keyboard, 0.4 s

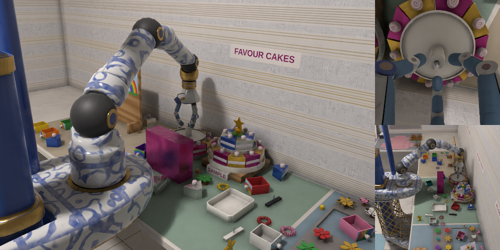R 15 487 1292, 1 100 -3, -50 3 87, 39, tips 0 -28 147, 24 13 147, -24 13 147. Base. Camera 1391, 1 36 93, 100 -2 0

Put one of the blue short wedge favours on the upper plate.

> d47 r63 s33 i1 q5 x13 thumb 0 4 -2 index -6 -4 -2 middle 5 -3 -3
